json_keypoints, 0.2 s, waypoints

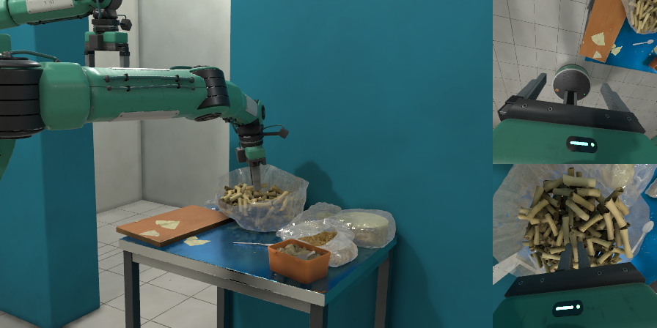R 846 -236 855, 16 -4 -99, -71 -70 -8, 11. L 575 57 1147, 0 0 -100, 0 -100 0, 110. Camera -469 -1044 1237, 82 53 -20, 54 -84 2
{"right": {"points": [827.0, -230.7, 972.9, 857.1, -224.7, 855.9, 835.0, -246.6, 853.2]}, "left": {"points": [575.5, 57.3, 1266.8, 575.2, -7.6, 1146.8, 575.2, 122.4, 1146.8]}}

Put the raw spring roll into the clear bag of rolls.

{"right": {"points": [827.5, -230.8, 969.7, 858.0, -225.1, 852.8, 836.3, -246.7, 850.1]}, "left": {"points": [575.4, 57.3, 1266.8, 575.3, -7.7, 1146.8, 575.3, 122.3, 1146.8]}}
